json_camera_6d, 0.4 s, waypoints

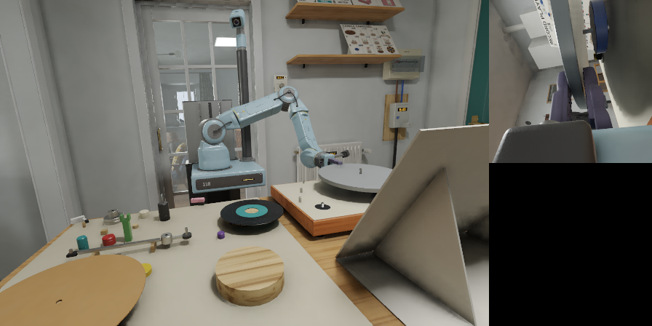R 339 5 808, 21 17 -96, 6 98 18, 13. Base. Camera 287, -5 -98 -19
{"arm": {"position": [0.339, 0.005, 0.808], "rotation": [-0.976, 0.095, -0.196, 0.058, 0.981, 0.183], "gripper": 0.013}, "base": [0.000, 0.000, 0.000]}

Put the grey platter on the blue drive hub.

{"arm": {"position": [0.339, 0.009, 0.808], "rotation": [-0.976, 0.094, -0.196, 0.061, 0.984, 0.169], "gripper": 0.000}, "base": [0.000, 0.001, 0.000]}
